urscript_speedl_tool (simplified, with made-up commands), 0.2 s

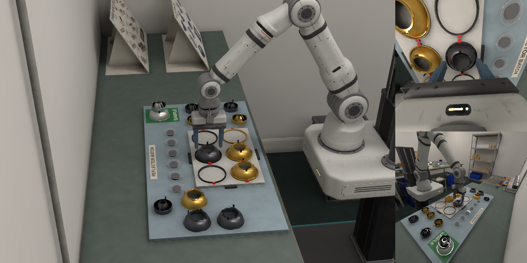R 37 1093 1605, 0 100 0, -99 0 -10, 72. Base. Camera 1166, 0 54 84, 100 0 0

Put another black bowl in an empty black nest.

speedl(in_tool([0.151, -0.012, -0.042, 0.00, 0.00, 0.22]), a=5)
rq_move(89)
set_base([0.000, 0.000, 0.00])
